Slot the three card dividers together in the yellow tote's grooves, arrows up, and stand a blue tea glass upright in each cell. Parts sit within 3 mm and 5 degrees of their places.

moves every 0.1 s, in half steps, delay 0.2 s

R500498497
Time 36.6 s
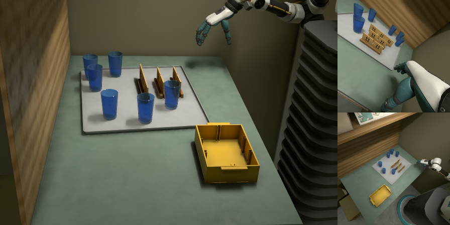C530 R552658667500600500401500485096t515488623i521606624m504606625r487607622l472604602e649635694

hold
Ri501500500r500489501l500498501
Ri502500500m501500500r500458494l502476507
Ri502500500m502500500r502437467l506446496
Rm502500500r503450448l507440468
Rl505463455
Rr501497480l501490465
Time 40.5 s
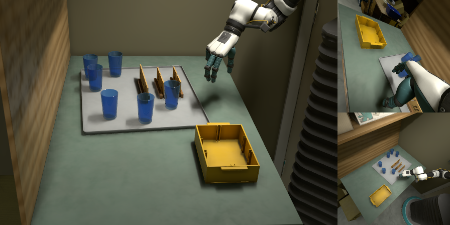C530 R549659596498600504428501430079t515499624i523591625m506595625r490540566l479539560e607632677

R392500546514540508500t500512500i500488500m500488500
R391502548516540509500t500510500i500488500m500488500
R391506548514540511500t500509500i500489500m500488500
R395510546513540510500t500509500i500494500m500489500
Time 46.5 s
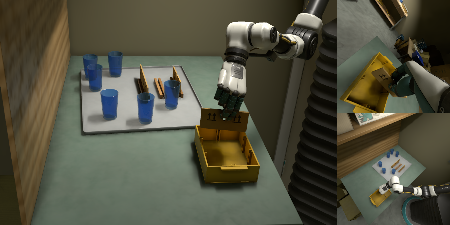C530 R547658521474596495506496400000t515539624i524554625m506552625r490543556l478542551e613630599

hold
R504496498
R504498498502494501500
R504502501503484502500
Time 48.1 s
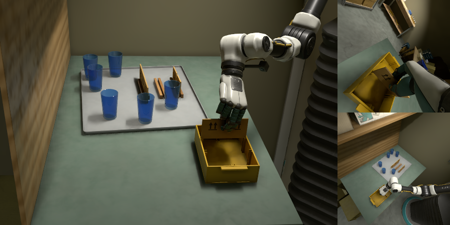C530 R548665522472596491522497402000t514539624i524554625m506552625r490543556l478542551e612630600

hold
R504510501
R504502501
R504492501502498497500
R503480500
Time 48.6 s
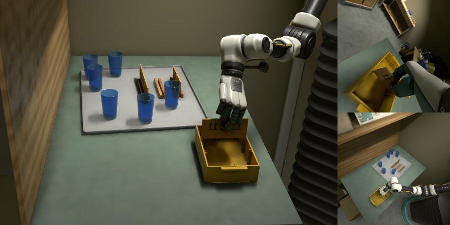C530 R548665522472596491522497402000t514539624i524554625m507552625r490543556l478542551e612630600

R500466500
R504460501
R504464501
R504476501
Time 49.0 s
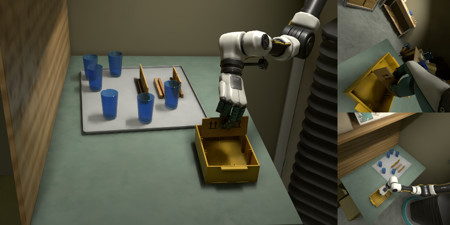C530 R548663522474596492523498403000t515539624i524554625m507552625r490543556l478542551e611629599

hold
hold
hold
R503520500502502504500
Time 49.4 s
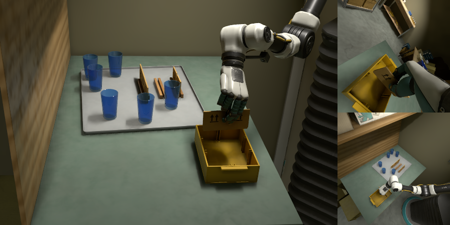C530 R548658522474596492523498403000t515539624i524554625m507552625r490543556l478542551e611629599

R503540500501504508500
R504540501
R502522501
R502510501t503511497m499494497
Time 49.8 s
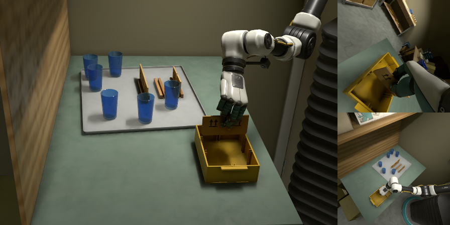C530 R548664522470595493521500402000t515539624i524554625m507552625r490543556l478542551e613630599

R502512501
R503518500
R503524500
R503518500
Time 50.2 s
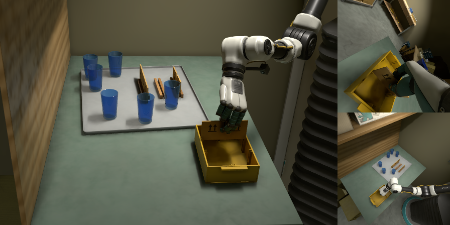C530 R548667522470595493521499402000t515539624i524554625m506552625r490543556l478542551e613631600

hold
hold
hold
R503510500
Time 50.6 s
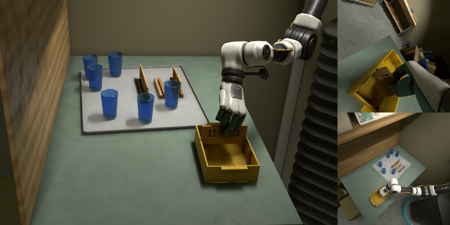C530 R548670522470595493521499402000t515539624i524554625m506552625r490543556l478542551e613631600

R503524500500502500500
R503534502
R502530501
R502522501
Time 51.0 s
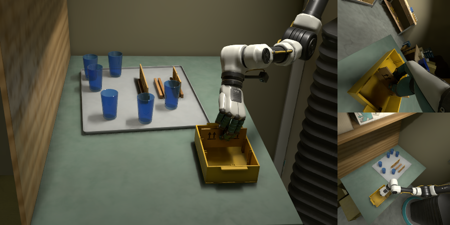C530 R548675522470595493520500402000t515539624i524554625m506552625r490543556l478542551e614631600

R503514500t503508497i499495498m500496498
R504506501t501503499i500498499m500499499
R504504501t500499500i500501500m500501500
Rt500497500i500504500m500503500
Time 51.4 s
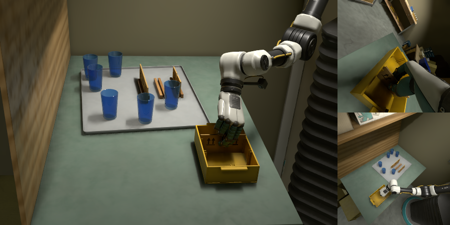C530 R548678522470595493520499402000t515538624i524554625m507552625r490543556l478542551e614631601

Rt500495500i500505500m500505500
Rt500493500i500508500m500510500r500498504l500500503
Rt500495500i500505500m500507500r500499504l500499503
Rt500498500r500498507l501498506
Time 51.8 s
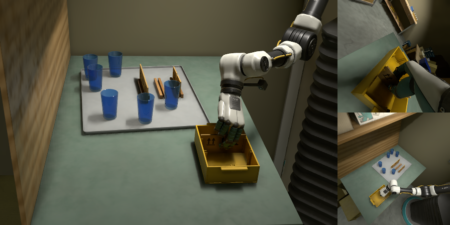C530 R548679522470595493520500402008t515534624i524558625m506556625r490543556l478542551e614631601

Rl500499503
R503494500r500500503l500500503
R503476500r500500502l500500502
R500454500t500497500i500503500m500503500r500500502
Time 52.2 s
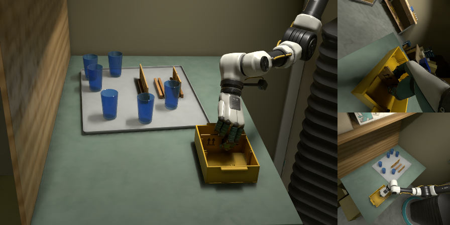C530 R548679522470595493520499402016t515531624i524562625m506562625r490541563l478540557e614631601

R497434510500510500500
R493426525500522500500r500500501l501500501
R488434549500532500500
R480450570500538500500l500499501
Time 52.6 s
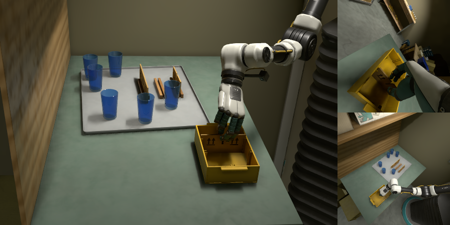C530 R547668524470595495514499401022t515528624i524565625m506565625r490541565l478540559e614632601

R473470585500542500500
R472480589498542499500
R471486591500542497500
R471490591501540498500
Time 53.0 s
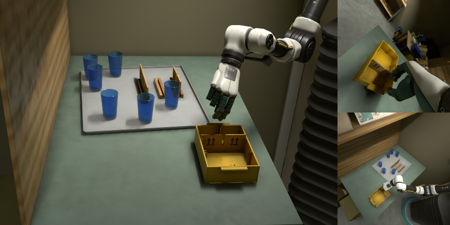C530 R543661537470595502490499401022t515528624i524565625m506565625r490541566l478539560e615636608

R472490589501540498500
R474492591500542500500
R472492589500542500500
R471492591500542500500
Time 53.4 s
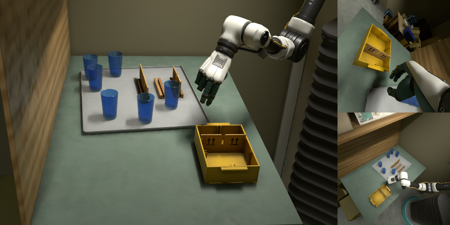C530 R536660556473596510462499407022t515528624i524565625m506565625r490541566l478539560e614641620

R470490593500542500500
R473492592500542500500
R471492591501542498500
R472492589500540497500
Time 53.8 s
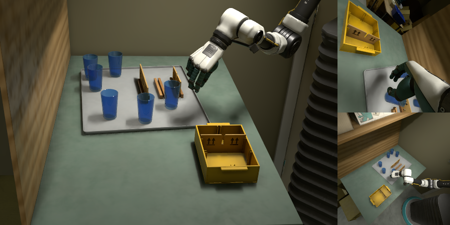C530 R530659575477596516437498422022t515528624i524565625m506565625r490541566l478539560e611642633

R470492593498542499500
R471492591500542500500
R470494593501542498500
R471496591501542498500
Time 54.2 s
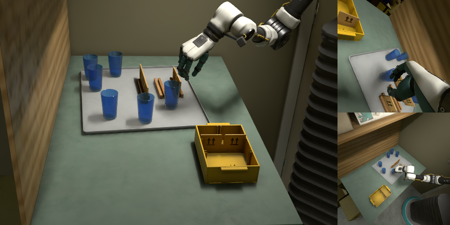C530 R525658593484596521418499443022t515528624i524565625m506565625r490541566l478539560e606640648

R471506591500542500500
R473514585500540500500
R478528569500532500500
R485536546500522500500
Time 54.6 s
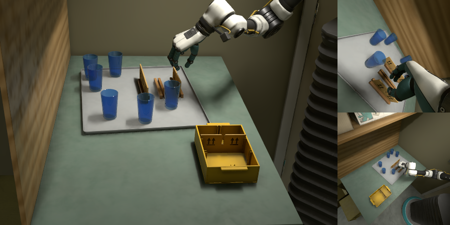C530 R519659612491596525405499469022t515528624i524565625m506565625r490541566l478539560e600634662

R495528524500512500500
R500508507
hold
hold
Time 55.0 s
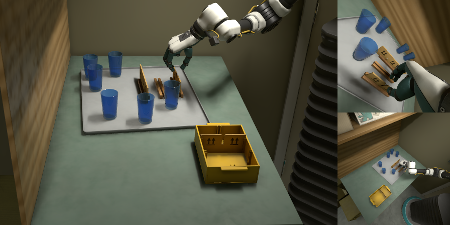C530 R516665620495597525402500482022t515528624i524565625m506565625r490541566l478539560e600632668

hold
R502512497
R502526497501500498500
R504538498
R504536498t500505500i500497500m500495500
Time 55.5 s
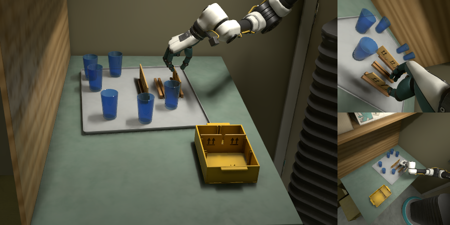C530 R516666620495597525402500482022t515528624i524565625m506565625r490541566l478539560e600632667

R503528500
R501516498t500505500i500496500m500495500
R501508498t500505500i500496500m500495500
R501504498t500505500m500495500
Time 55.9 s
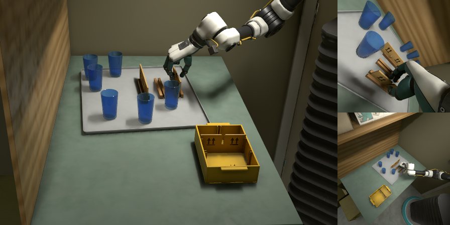C530 R516673620496597526402501482016t515532624i524563625m507561625r490541566l478539560e603635665

Rt500505500i500496500m500495500
Rt500505500i500496500m500495500
Rt500505500i500496500m500495500
Rt500500499i500496500m500500499
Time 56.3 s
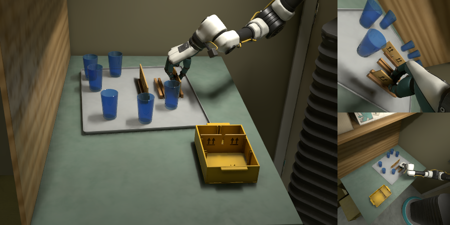C530 R516675620496597526402501482005t515537625i524559625m507556625r490541566l478539560e603635664

Rt500500499i500496500
R503488500i500495500
R503468500t501507499i499500500m499497500
R511452486500494500500t501512497i498499499m499495499r500500498l501501498
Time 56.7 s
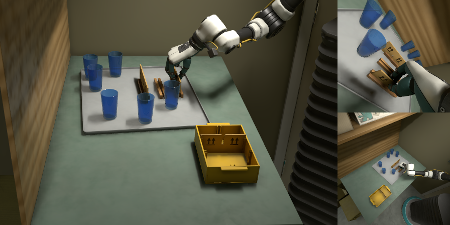C530 R516675620496597526402500482002t515537625i524554625m507555625r490541566l478539560e603635664

R523446463499482502500t501515496i498497498m499493498r500500497
R538454436499470502500t501512496i499494497m500493497l501501497
R550464417500464500500r500500497
R554476408500462500500r500500497l500500498
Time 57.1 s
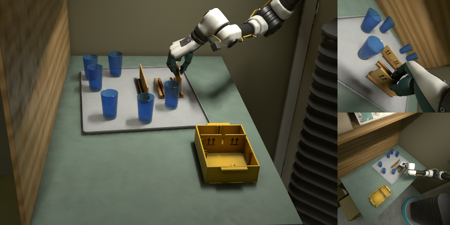C530 R519666616493597525403500475000t515541624i523555626m506554626r490541563l479540558e603635664

R555482404498460499500r500500497l500500498
R557486405498460499500
R555486404500460500500m499493496r500500497l500501498
R553488404499460502500
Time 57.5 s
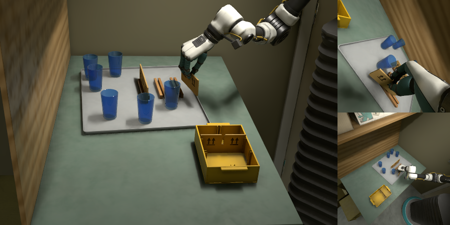C530 R528662600488597523412500453000t515540625i524554625m507554626r490540561l479540555e608640655

R549488402497460500500r500501497l500501498
R545488401497460500500
R539486399500462500500l500501498
R536488397500460500500t500511496r499501499
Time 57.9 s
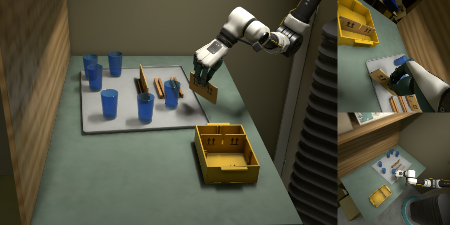C530 R538660581482597518428499431000t515540625i524554625m506553625r490541558l478541553e616645639

R531486396499460502500
R527488395497460500500
R521488396497462500500
R517488395498462499500
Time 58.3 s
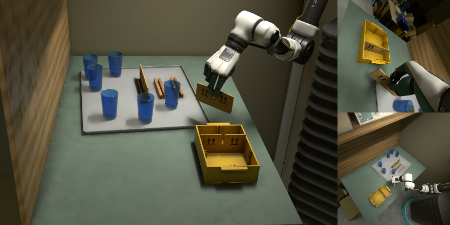C530 R544658560477597512449499414000t515540625i524554625m506553625r490542556l478542551e621644622

R513486394499460502500
R508486393499460502500
R507488395497460500500
R507490395497462500500
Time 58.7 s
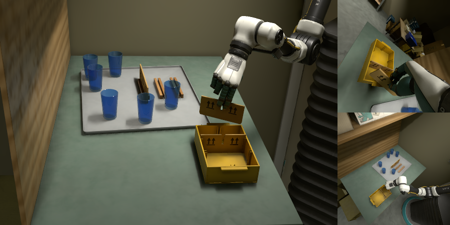C530 R547656538475597505474498403000t515540624i524554625m506553625r490542556l478542551e620638607

R507492395497462500500
R507496402499466502500
R503502420499474502500i499496499r500501500
R505506446499484502500
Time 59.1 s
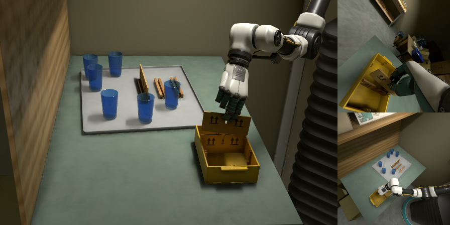C530 R548655514475597497504498400000t515540624i524554625m506553625r490542556l478542551e613623590

R504502475
hold
R502496501498500499500
hold
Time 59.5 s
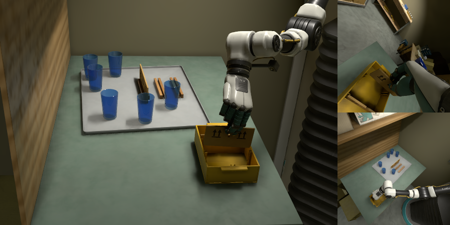C530 R548657504474596494514498401000t515540624i524555625m506553625r490543556l478542551e611617586

hold
R503498502500498493500
R505500504500494487500
R504500505498496489500
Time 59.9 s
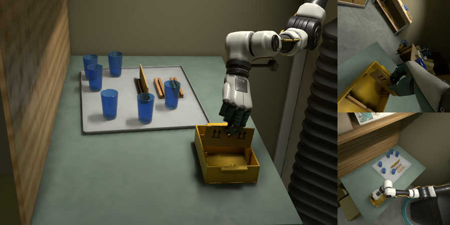C530 R548657505475597494514497401000t515540624i524555625m506553625r490543556l478542551e610617586

R503504502499498494500
R503504502
R504504501
R504506501
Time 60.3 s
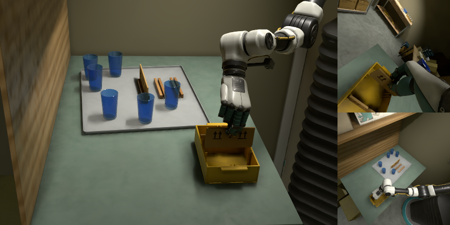C530 R549658505482598493516496401000t515540624i524555625m506553625r490543556l478542551e608616587

R503512500
R503528500
R502542501t499510496m499492496
R503534502
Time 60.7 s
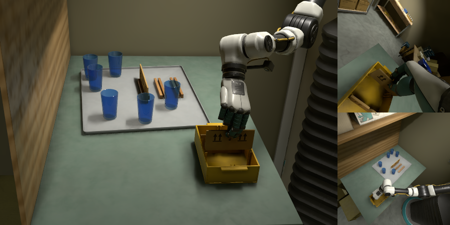C530 R549660505482598493517496401000t515540624i524555625m506553625r490543556l478542551e608616587

hold
Rt499508498i499497499m500495497
hold
hold
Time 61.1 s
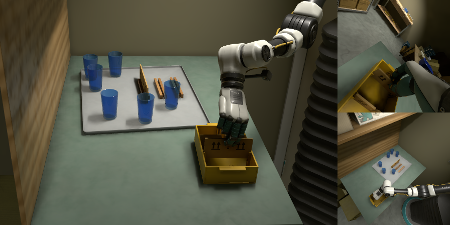C530 R549666505482598493517496401000t515539624i524554625m506553625r490543556l478542551e607616587

hold
R503510500
R503526500
R503532500
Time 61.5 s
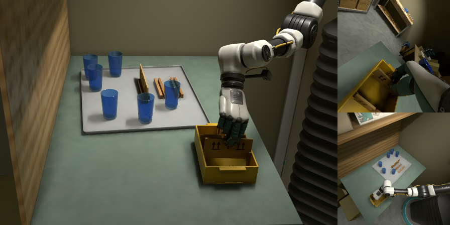C530 R549666505482598493517496401000t515539625i523555625m506553625r490543556l478542551e608616587

R503528500
R503520500
R504514501t499506498i500498499m500496498
R504506501t500502499i500499499m500499499
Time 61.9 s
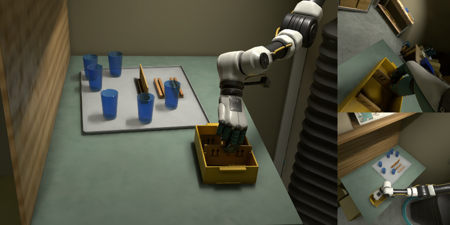C530 R549672505482598493517496401000t515539625i523555625m506553625r490543556l478542551e607615587

R503504502t500499500i500501500m500501500
Rt500497500i500503500m500503500
Rt500495500i500505500m500505500
Rt500492499i500508500m500508500r500500503l501498502
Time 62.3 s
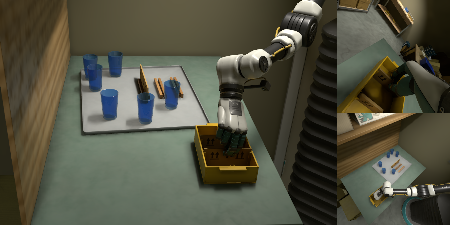C530 R549674505482598493517496401002t515538625i524556625m506554625r490543556l478542551e607614586

R504496501t500494499i500505500r500499504l500499503
Rt500497500r500498507l501498505
Rl500499503
Rr500501503
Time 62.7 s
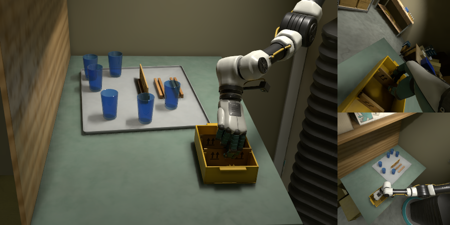C530 R548675505482598493517496401016t515531624i524562625m506561625r490542559l478541553e607615586

Rr500500502l500500502
Rr500500502
hold
R502484501r500499501l501500502
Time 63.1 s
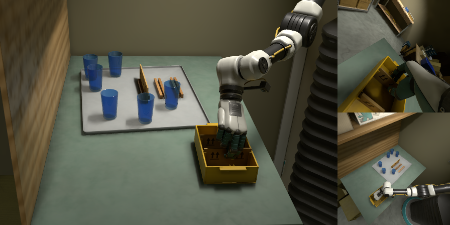C530 R549675505482598493517496401017t515531625i524563625m506563625r490541564l478540556e607615586

R502466501r500499501
R497444508500506500500t500498500i500503500m500503500
R489426522500516497500
R475428546500526497500
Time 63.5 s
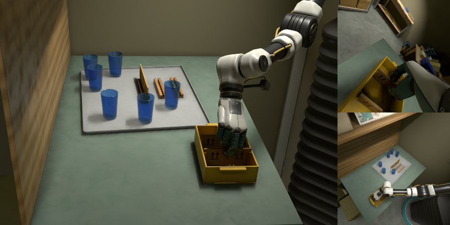C530 R548672505482598493517496401017t515531625i524563625m506563625r490540566l479539559e607615587

R460444575498534496500
R451468594499538494500
R445480602499540494500
R443488602499540494500
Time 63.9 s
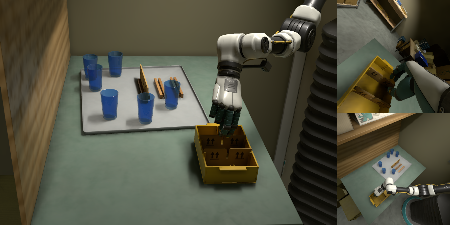C530 R544660513483598495501495400022t514529625i524565625m506566625r490540566l479539559e608622593

R444492603498540496500
R444494603498540496500
R444496603498542496500
R443496602499542494500
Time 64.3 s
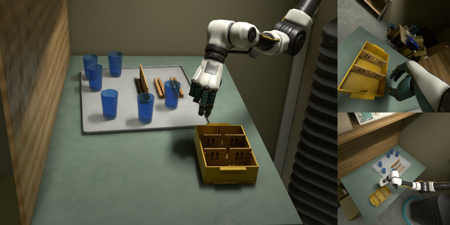C530 R532657534485599498473494404022t514529625i524566625m506566625r490540566l479539559e604629606

R444496603499540494500
R444496603498540496500
R445498602498540496500
R444496603498540496500
